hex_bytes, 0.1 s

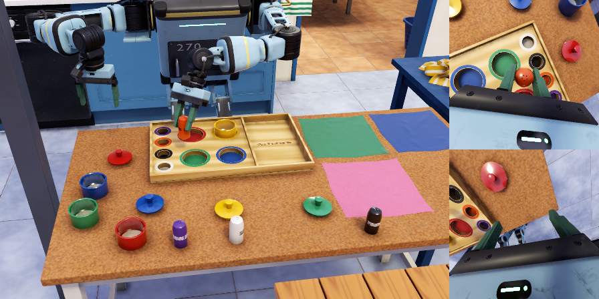R -397 679 1256, 0 100 -1, -99 0 10, 98. L -129 719 1178, -26 84 -47, -87 0 49, 33. Base. Camera 838, 0 57 82, 100 0 0

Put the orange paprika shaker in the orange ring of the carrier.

8008008008008008001AF8048FB81B7C3801860BFF800800800
